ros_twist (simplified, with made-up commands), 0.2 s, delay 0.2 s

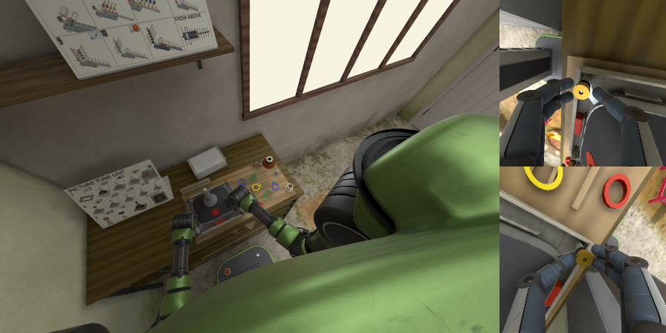R 382 -100 881, -17 -14 -97, -77 -60 23, 26, tips 0 -22 146, 12 21 147, -12 21 147. L 378 146 881, -23 -1 -97, 97 5 -23, 27, tips 0 23 146, 12 -22 147, -12 -21 147. Base. Camera 94 -30 1820, 47 -23 -85, -43 -90 0

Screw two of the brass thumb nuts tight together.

right_twist: {linear: {x: 0.000, y: 0.000, z: 0.000}, angular: {x: -0.01, y: 0.00, z: 1.84}}
right_gripper: {position: 0.027}
right_thumb: {thumb_x: 0.000, thumb_y: 0.000, thumb_z: 0.000}
right_index: {index_x: 0.000, index_y: 0.000, index_z: 0.000}
right_middle: {middle_x: 0.000, middle_y: 0.000, middle_z: 0.000}
left_twist: {linear: {x: -0.003, y: 0.005, z: -0.003}, angular: {x: -0.01, y: 0.01, z: 1.84}}
left_gripper: {position: 0.027}
left_thumb: {thumb_x: 0.000, thumb_y: 0.000, thumb_z: 0.000}
left_index: {index_x: 0.000, index_y: 0.000, index_z: 0.000}
left_middle: {middle_x: 0.000, middle_y: 0.000, middle_z: 0.000}
cmd_vel: {linear: {x: 0.000, y: 0.000}, angular: {z: 0.00}}
